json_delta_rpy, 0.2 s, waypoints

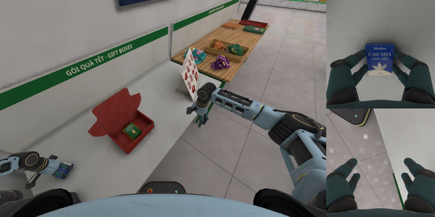R 501 -202 136, -1 0 -100, 86 51 -1, 95, tips 19 -55 131, 19 56 131, -19 56 131, -19 -56 131. L 230 561 17, 0 0 -100, 22 98 0, 50, tips 19 31 130, 19 -34 131, -19 -34 131, -19 32 131. Base. Head 0 52. Camera 128 2 708, 61 0 -79, 0 -100 0

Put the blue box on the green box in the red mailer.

{"right": {"rotation": {"roll": 0.1, "pitch": 0.0, "yaw": 0.0}, "thumb": {"thumb_x": 0.0, "thumb_y": 0.1, "thumb_z": 0.0}, "index": {"index_x": 0.0, "index_y": 0.8, "index_z": -0.1}, "middle": {"middle_x": 0.0, "middle_y": 0.8, "middle_z": -0.1}, "ring": {"ring_x": 0.0, "ring_y": -0.9, "ring_z": -0.1}}, "left": {"position": {"x": 1.0, "y": -1.0, "z": 34.0}, "grip": 0.31, "thumb": {"thumb_x": 0.0, "thumb_y": -8.3, "thumb_z": -1.6}, "index": {"index_x": 0.0, "index_y": 13.3, "index_z": -2.0}, "middle": {"middle_x": 0.0, "middle_y": 13.3, "middle_z": -2.6}, "ring": {"ring_x": 0.0, "ring_y": -12.0, "ring_z": -2.5}}, "head": {"pan": -0.1, "tilt": 0.0}}
